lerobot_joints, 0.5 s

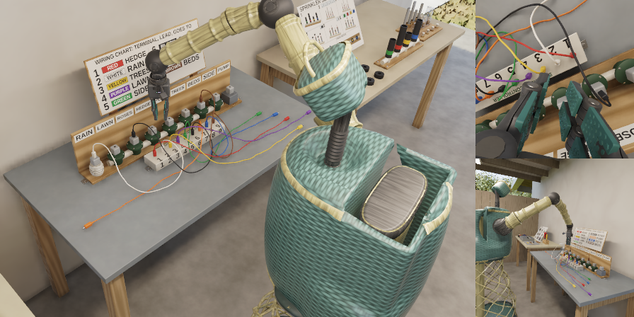R joints 129 19 27 86 -40 -56 80, 848 -197 223, 0 -1 -100, 77 63 0, 25. Torso joints 681. Base. Camera -266 944 1355, 41 -64 -65, -82 -58 5
{"j1.pos": 129.5, "j2.pos": 18.9, "j3.pos": 26.5, "j4.pos": 86.4, "j5.pos": -40.2, "j6.pos": -56.1, "j7.pos": 79.9, "grip.pos": 22, "t1.pos": 681.3, "forward.pos": 0.0, "left.pos": 0.0, "turn_left.pos": 0.0}

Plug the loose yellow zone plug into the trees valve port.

{"j1.pos": 128.5, "j2.pos": 34.0, "j3.pos": 30.0, "j4.pos": 89.7, "j5.pos": -41.5, "j6.pos": -68.4, "j7.pos": 49.4, "grip.pos": 22, "t1.pos": 681.2, "forward.pos": 0.0, "left.pos": 0.0, "turn_left.pos": 0.0}
